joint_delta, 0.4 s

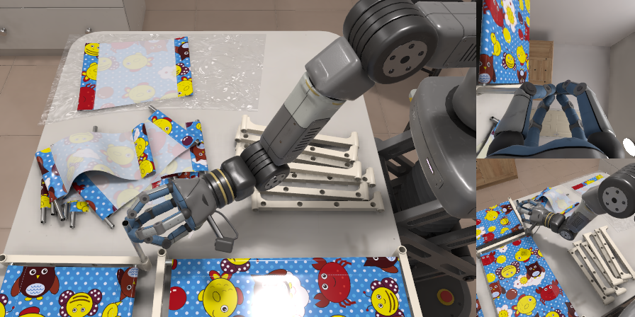R joints -15 70 84 -16 -64 49, 624 219 160, 87 49 -3, 35 -58 74, 7, tips 0 -9 120, 10 0 121, 0 11 121, -11 0 121. Torso joints 201. Camera 478 493 735, -2 -58 -82, -100 1 1

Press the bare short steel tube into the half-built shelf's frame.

R499496503501501499493t500526478i463500463m500463463r537500462
